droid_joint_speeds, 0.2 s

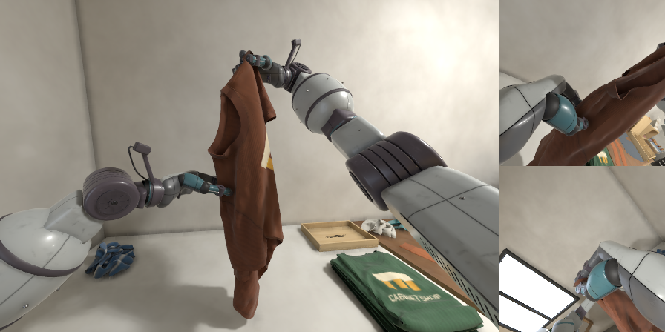R joints 138 16 -42 37 146 -106 35, 716 -68 771, -89 41 -18, 42 91 0, 0, tips 21 46 153, 31 61 155, 5 59 153. L joints 94 42 -38 118 68 -51 94, 723 -12 432, 0 -97 -26, -100 0 0, 7, tips 21 -45 153, 30 -73 154, 6 -73 154. Torso joints 354. Base. Head -8 8. Camera 251 -13 565, 98 -14 -14, -14 -99 0

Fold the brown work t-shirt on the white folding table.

[0.00, 0.00, 0.00, 0.00, 0.00, 0.00, 0.00, 1.00, 0.000, 0.000, 0.000, 0.000, 0.000, 0.000, 0.000, 0.000, 0.000, 0.00, 0.00, 0.00, 0.00, 0.00, 0.00, 0.00, 1.00, -0.003, -0.015, 0.000, 0.000, 0.017, 0.000, 0.000, 0.012, 0.000, 0.000, 0.000, 0.000, 0.00, 0.00, 0.00]
